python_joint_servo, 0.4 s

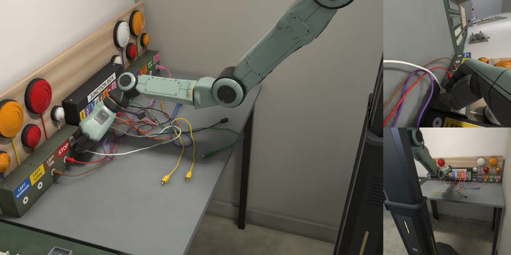R joints 0 31 57 46 -60 -120, 787 128 51, 64 3 -77, -4 100 0, 0, tips 22 44 148, 21 71 150, 8 54 76, -13 52 67. Torso joints 761. Base. Camera 20 1116 880, 30 -79 -54, -94 -35 -1
arm.servo_j([0.001, 0.546, 0.991, 0.807, -1.045, -2.096])
arm.gripper.move(0.000)
arm.move_thumb(0.022, 0.044, 0.148)
arm.move_index(0.021, 0.071, 0.150)
arm.move_middle(0.008, 0.054, 0.076)
arm.move_ring(-0.013, 0.052, 0.067)
torso.move(0.761)
base.move(0.000, 0.000, 0.000)

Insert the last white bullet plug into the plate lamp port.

arm.servo_j([0.002, 0.580, 0.929, 0.819, -1.021, -2.122])
arm.move_thumb(0.022, 0.066, 0.140)
arm.move_index(0.025, 0.048, 0.142)
arm.move_middle(0.008, 0.053, 0.077)
arm.move_ring(-0.013, 0.051, 0.068)
